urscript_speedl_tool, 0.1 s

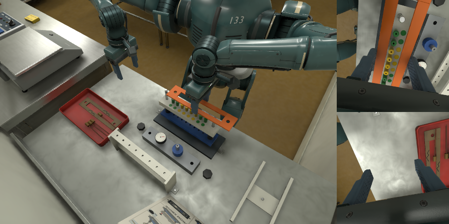R -187 507 574, 0 100 0, -63 0 -78, 74. L 76 516 402, 0 100 0, -63 0 -78, 55. Base. Camera 730, -5 81 59, 100 6 0

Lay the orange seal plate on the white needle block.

speedl(in_tool([0.000, 0.000, 0.000, 0.00, 0.00, 0.00]), a=5) # right
rq_move(84) # right
speedl(in_tool([-0.038, -0.001, -0.001, 0.00, 0.00, 0.00]), a=5) # left
rq_move(151) # left
set_base([0.000, 0.000, 0.00])
